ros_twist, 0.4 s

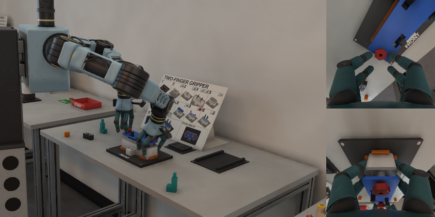R 407 -190 869, -10 33 -94, -95 -30 0, 52, tips 19 -33 131, 19 35 131, -19 35 131, -19 -33 131. L 351 -52 917, 0 0 -100, -60 -80 0, 34, tips 19 25 131, 19 -25 131, -19 -24 131, -19 24 131. Base. Camera -195 -1597 1422, 41 88 -25, 91 -42 4

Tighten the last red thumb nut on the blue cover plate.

right_twist: {linear: {x: 0.000, y: 0.000, z: 0.000}, angular: {x: 0.00, y: 0.00, z: 0.00}}
right_gripper: {position: 0.037}
right_thumb: {thumb_x: 0.000, thumb_y: 0.000, thumb_z: 0.000}
right_index: {index_x: 0.000, index_y: 0.000, index_z: 0.000}
right_middle: {middle_x: 0.000, middle_y: 0.000, middle_z: 0.000}
right_ring: {ring_x: 0.000, ring_y: 0.000, ring_z: 0.000}
left_twist: {linear: {x: 0.001, y: 0.000, z: 0.001}, angular: {x: 0.00, y: -0.01, z: 0.04}}
left_gripper: {position: 0.032}
left_thumb: {thumb_x: 0.000, thumb_y: -0.008, thumb_z: 0.000}
left_index: {index_x: 0.000, index_y: 0.006, index_z: 0.000}
left_middle: {middle_x: 0.000, middle_y: 0.007, middle_z: 0.000}
left_ring: {ring_x: 0.000, ring_y: -0.005, ring_z: 0.000}
cmd_vel: {linear: {x: 0.000, y: 0.000}, angular: {z: 0.000}}
